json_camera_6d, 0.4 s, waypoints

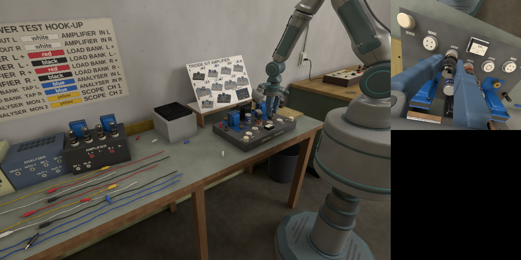R 417 -96 1104, 6 87 49, -85 30 -44, 26. Base. Camera 589, -7 -87 -49
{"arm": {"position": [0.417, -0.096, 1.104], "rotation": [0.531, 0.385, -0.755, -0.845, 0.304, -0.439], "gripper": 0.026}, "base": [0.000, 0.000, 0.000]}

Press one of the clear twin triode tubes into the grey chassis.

{"arm": {"position": [0.418, -0.092, 1.106], "rotation": [0.530, 0.386, -0.755, -0.846, 0.304, -0.438], "gripper": 0.000}, "base": [0.000, 0.000, 0.000]}
